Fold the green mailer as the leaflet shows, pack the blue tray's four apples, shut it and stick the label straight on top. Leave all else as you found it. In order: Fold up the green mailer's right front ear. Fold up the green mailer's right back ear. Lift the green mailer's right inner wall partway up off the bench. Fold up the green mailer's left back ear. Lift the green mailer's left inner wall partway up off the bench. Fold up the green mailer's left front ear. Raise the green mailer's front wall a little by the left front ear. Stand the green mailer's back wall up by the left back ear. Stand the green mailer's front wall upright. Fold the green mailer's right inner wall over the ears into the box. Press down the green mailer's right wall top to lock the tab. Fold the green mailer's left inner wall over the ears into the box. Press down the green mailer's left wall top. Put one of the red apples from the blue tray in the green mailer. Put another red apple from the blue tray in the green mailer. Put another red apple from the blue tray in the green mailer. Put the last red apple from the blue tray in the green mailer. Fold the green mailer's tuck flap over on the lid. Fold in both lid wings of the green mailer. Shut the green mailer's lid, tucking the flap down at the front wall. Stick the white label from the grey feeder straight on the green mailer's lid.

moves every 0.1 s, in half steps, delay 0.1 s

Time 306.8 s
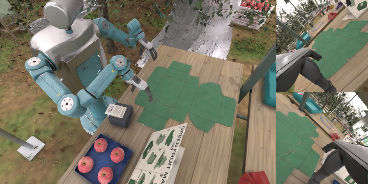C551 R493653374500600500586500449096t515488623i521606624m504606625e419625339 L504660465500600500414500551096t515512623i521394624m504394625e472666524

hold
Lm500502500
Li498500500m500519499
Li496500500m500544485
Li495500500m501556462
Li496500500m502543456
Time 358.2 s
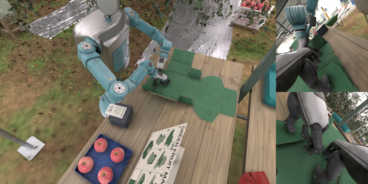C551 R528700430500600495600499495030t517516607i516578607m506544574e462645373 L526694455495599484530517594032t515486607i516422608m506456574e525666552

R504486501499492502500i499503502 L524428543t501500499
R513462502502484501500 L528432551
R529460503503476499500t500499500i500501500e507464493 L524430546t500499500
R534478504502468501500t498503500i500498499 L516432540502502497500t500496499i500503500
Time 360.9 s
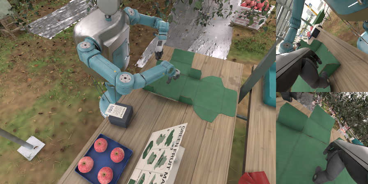C551 R549692433499600499580501560032t516515608i516579610m506544576e472634378 L530677479519598491543500590017t517476607i517431607m506456574e528651571

Rt499480516i502522515m498531545
Rt497477511i504521509m498556543
Rt499482503i502510502m499551525
Rt500492500i503504500m499533506
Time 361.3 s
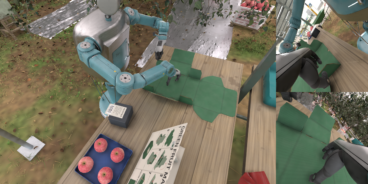C551 R549692433499600499580501560091t515491624i519604624m504590626e472634378 L530677479519598491543500590017t517476607i517431607m506456574e528651571

Rt500496499m500516500
hold
Ri501500500
hold
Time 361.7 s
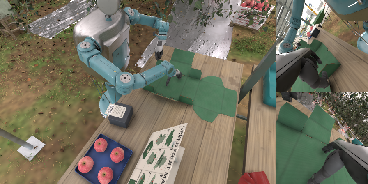C551 R549692433499600499580501560096t515488623i521605624m504606626e472634378 L530677479519598491543500590017t517476607i517431607m506456574e528651571

R501504498 L498506499t500498500
R501516496500498500500 L496524495500498500500t500495499i500504499m500500499
R500526493500496500500 L495540489500496500500t500497500i500503500m500501500
R500530493500496500500 L495548487500496500500t500498499i500502499m500500499
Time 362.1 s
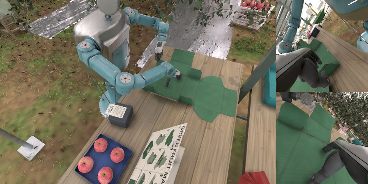C551 R549695432499600499579501561096t515488623i521604625m504606625e472636378 L529681478519598491542500591013t517473606i517433607m506457574e526653570

R500528493500496500500 L493542488t500502500i500500501m500500501
R499528494498498503500 L497524493500498500500t500499500i500501500
L501510498t500496499i501506499m500500499
Lt500501500i500501500m500500499
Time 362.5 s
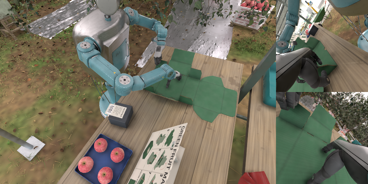C551 R550696432502600501578498563096t515487623i521604625m505605624e471637378 L528687476519598492541500591012t517473606i517434608m506457574e525656570

Rm498502501 Lt500496500i500504500m500499500
R496524495 Li500504501m500500501
Rt500501500m498503501
Lt501497500i501505500
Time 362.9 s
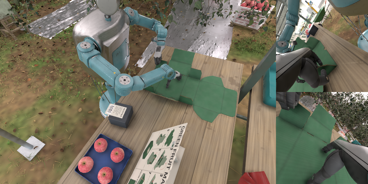C551 R550696432502600501578498563096t515487623i521604625m505605624e471637378 L528687477519598492541500591006t517469606i518439608m506456574e525656570

Rm497503502 Lt501497500i501505500
Rt500501500 Lt500497500i500505500
Rt500502500m497503502 Lt500497500i500505500
Lt500502500i501505500
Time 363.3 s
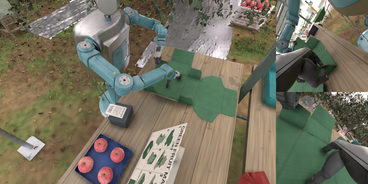C551 R550696432503600501577497563096t515488622i521604625m505605625e471637378 L528687477519598492541500591000t518466606i519445608m506457574e525656570

Rm497504501 Lt500499499i500502499
Rt500502501 Lt501495497i501504496m500500498
Rt500503501m496504501 Lt501488495i502509494m500500497
Rt500504501 Lt501486493i502511493m500500497
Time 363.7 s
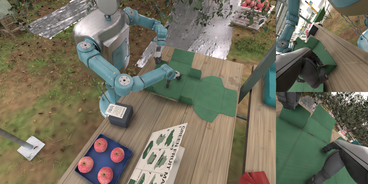C551 R550696432503600501577497563096t515489623i521604625m505606625e471637378 L528687477519598492541500591000t518465606i519448606m506456573e525656570

Lm500500497
Lt501486492i502510494m500500497
Rm496504500 L503500499m500500497
L507498497501500503500m500500497
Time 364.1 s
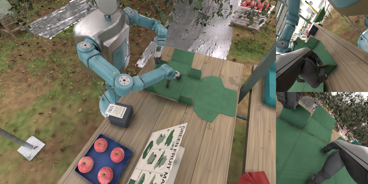C551 R549696432503600501577497563096t515491623i521604625m504606626e471637378 L528687476519598492541500591000t518464606i520449606m506456571e525656570

Rm496505500 L513492495502500504500i502511494m500500497
L525482488503500507500
Rt501502500 L536476483505500511500t502486492m500500497
Rm498503500 L544476479505498513500
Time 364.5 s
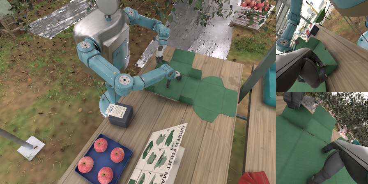C551 R550696432502600501577498563096t515492623i521604625m502609625e471637378 L532684475514599494541500591000t518464606i519450607m506454568e528655566

Rt501500500m499501500 L547478477505498511500i502510492m500500497
Rm500499501 L549482475505500511500
Rt502499500m501497501 L549490475505500511500
Rm501496502 L551498474505500511500m500500498
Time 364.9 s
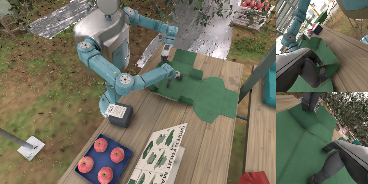C551 R550696432501600500578499563096t515494623i521604625m500612624e472637379 L540680470505600497541500591000t518464606i520450607m506454565e533654557

Rm502495502 L553506476507498512500
Rm503494502 L552514477507498512500
Rm503493502 L538516483504500508500
Rt502499500m504491502 L500510500499500497500
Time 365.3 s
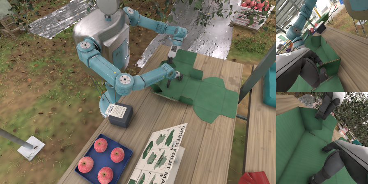C551 R550696432501600500578499562096t516493623i521604625m501612624e471637379 L549680466497600501541500591000t519464606i520450606m506454563e536652548

Rm504491502 L463502518496500488500
Rm504490502 L444502529494498484500
Rm504489502 L446506529495500487500t501491495i501507495
Rm504488502 L465506520496500492500t500498499i500502499
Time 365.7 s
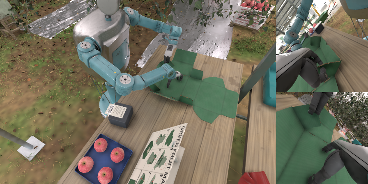C551 R551696432502600500578499562096t517492623i521604625m503610624e471637378 L540680471507600497541500591000t518463606i520449607m506454563e532654557

Rm504488502 L483504508t500501500i500499500
Rt500501500m503488502 L493498503t500502500i500499500
Rm503487502 L496492502500500500500t500503500i500498500
L499478502t500503500i500497500
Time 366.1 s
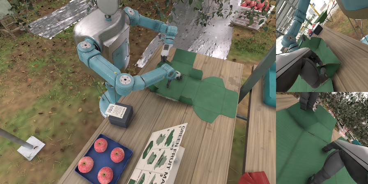C551 R551696432502600500578498562096t517491623i521604625m504609624e471637378 L538680472509600496541500591000t518465606i520448607m506454563e531654560

Rm503487503 L507464497499500497500t500506501i500491500m500501502
Rt499502500m502487503 L522452489495502489500t500504500i499491500m500502506
L537446482492504483500t499501500m500502507
L546444478492504480500i498497501m500501507
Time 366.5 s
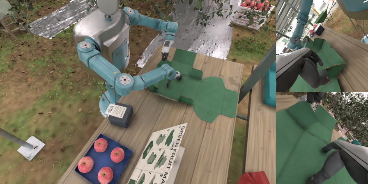C551 R550696432502600501578498562096t516491622i521604625m506604625e471637378 L542670470516599493542500591007t518470606i519439607m506456568e534650557

Rm501491503 L546444478490502479500m500500505
Rm500493503 L546444478489502480500m500500504
Rt499501501m500494503 L540450481491502482500
Rm500495502 L525472488
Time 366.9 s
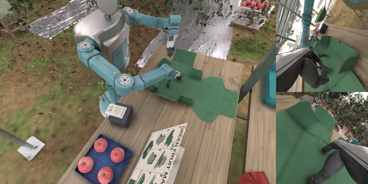C551 R550696432503600501578497563096t516492622i521604625m506602626e471637378 L550659466528595486543500590006t517469606i518438608m506457573e537647554

Rm500496502
Rt499500500m499497502
Rm499498501
hold
Rm499499501
Rm499500501 L503502499
Rm499501501 L504502498
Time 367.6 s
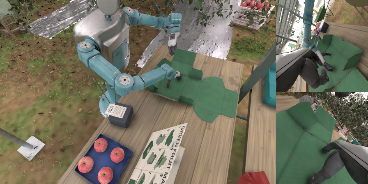C551 R550696432503600501578497563096t515493623i521604625m505603626e471637378 L552657465531594485544500590006t517469606i518438608m506457574e538645553

hold
Rm499502501
L503502499
Rt500499500m499503501
Rt501499500
Rm499504501
Rm499505501
hold
Rt501500500m499505501 Lt500501502i500497503m500500502
Rm499506500 Lt501510511i498487513m499499514
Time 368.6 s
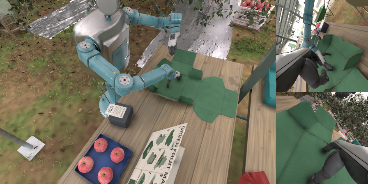C551 R550696432502600501578498563096t516493623i521604625m504604626e471637378 L552657465531594485544500590006t517469606i518438608m506457574e538645553

Lt501522517i498472517m498483537
Rm498506500 Lt499534515i502466513m497452547
Rm498507500 Lt500533507i504474504m499441536
Lt498523500i503487499m500452515
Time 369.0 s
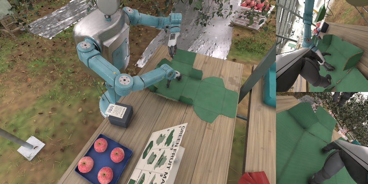C551 R550696432502600501578498563096t516494623i521604625m504604626e471637378 L552657465531594485544500590063t518496624i517404626m504430619e538645553

Lt498511498i503494498m501478501
Rm498508499 Li502494498m500491499
Lm500497500
Rt501499499m498508499
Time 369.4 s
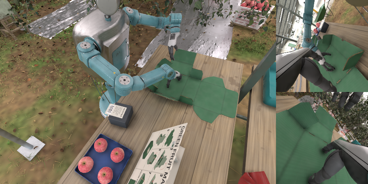C551 R550696432502600501578498563096t516493623i521604625m504607625e471637378 L552657465531594485544500590096t516512623i521399626m504395625e538645553

hold
hold
Rm499505500
hold
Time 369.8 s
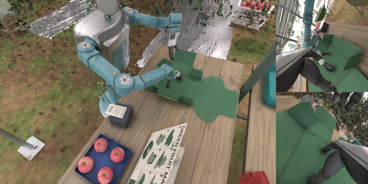C551 R550696432502600501578498563096t516492622i521604625m504607625e471637378 L552657465531594485544500590096t516512623i521397625m504394626e538645552

hold
Rm499504500
hold
Rt502499500
hold
Rm499504501
Rm499503501
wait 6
Rt501500500m500503500
hold
Rm500502501
hold
hold
Rm499502501
hold
hold
Rm499501501
hold
Rt500500501
hold
hold
hold
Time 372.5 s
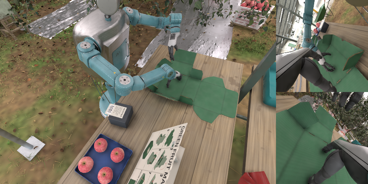C551 R550696432502600501578498563096t516492623i521604625m504607625e471637378 L552657465531594485544500590096t516512623i521396625m504394626e538645553

hold
Rt500500499
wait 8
Rm500500501
hold
hold
hold
hold
Rm499500501
hold
hold
hold
hold
hold
hold
hold
Rt499500500m499499501
hold
hold
L541512479498502496500t500494502i500502501m500501500
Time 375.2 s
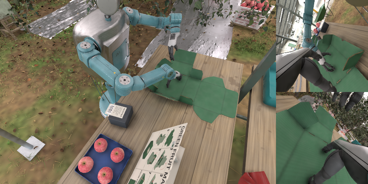C551 R550696432502600501578498563096t516492622i521604625m504607625e471637378 L552657465531594485544500590096t516512623i521396625m504394626e538645553

Rm500499501 L578520461497502493500t500488502i500507501m500507500
L596524452497502493500t500484501i500512501m500512500
Rt500501500 L596524452496502492500i500512500m500511500
L594528451496502492500t499492499i500510499m500511499
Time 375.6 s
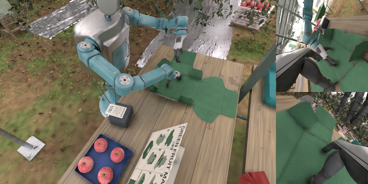C551 R550696432502600501578498563096t516492622i521604625m504607625e471637378 L567660457534593483545500589079t516499625i521406626m504402626e540645543

L592536451497502493500t499490500i500509500m500512500
L584552455t500486500i500511500m500512500
Rm500499502 L573562465498500496500t500488500i500512500m500512500
L544546479t500501500i500502500m500504500
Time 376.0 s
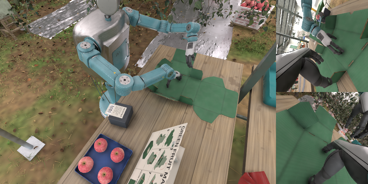C551 R550696432502600501578498563096t516492622i521604625m504607625e471637378 L585669448536591481546500589053t515486625i521418626m504416625e541644529

L518520491t500495499i500503499m500503499
Lt500501500i500503500m500502500
Lt500497500m500505500
Lt500498500
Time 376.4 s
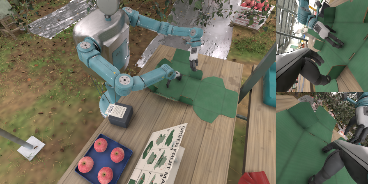C551 R550696432502600501578498563096t516492622i521604625m504607625e471637378 L589673446537591480546500589045t515483624i521424625m504421625e540644527

Lt500494500i500503500m500501500
Lt501484497i500510498m500504499
Lt500497500i500503500m500501500
Lt500504500i500498500
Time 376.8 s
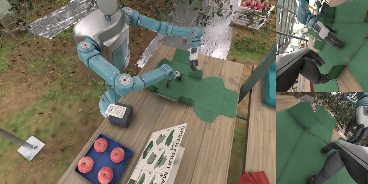C551 R550696432502600501578498563096t516492622i521604625m504607625e471637378 L589673446538591480546500589030t516474623i521431625m504426625e540644527

hold
Rm499498501
hold
hold
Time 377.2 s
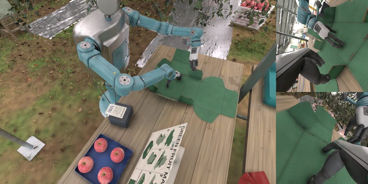C551 R550696432502600501578498563096t516492622i521604625m504607625e471637378 L589673446538591480546500589039t515480624i521426625m504426625e540644528

Rm500498502
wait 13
L509520497
L519540494
L523550491
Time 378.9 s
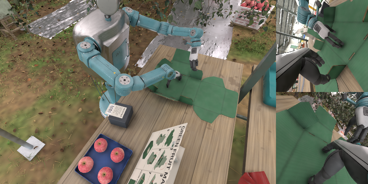C551 R550696432503600501578498563096t516492622i521604625m504607625e471637378 L590675446538591480546500589040t515481624i521426625m504426625e540645526

L521548490
Rm499498501 L520548492
L518546491
L513530495
